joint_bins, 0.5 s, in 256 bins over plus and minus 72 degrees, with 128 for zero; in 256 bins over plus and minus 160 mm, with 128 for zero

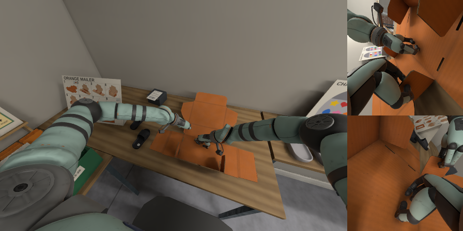R joints 94 22 -128 75 5 11 89, 484 7 816, 0 -1 -100, 25 97 -1, 6, tips 14 26 86, 15 53 87, 5 36 61. L joints 65 55 -81 97 71 -24 -30, 536 119 889, 56 1 -83, -1 100 0, 0, tips 14 -30 91, 16 -42 91, 5 -37 56. Torso joints 295. Base. Camera 109 29 1426, 65 25 -71, 33 -94 -2

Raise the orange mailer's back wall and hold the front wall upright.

128 128 128 128 128 128 128 50 128 128 128 128 128 128 128 128 128 102 129 148 145 85 118 149 0 128 128 128 128 128 128 128 128 127 128 128 128 128
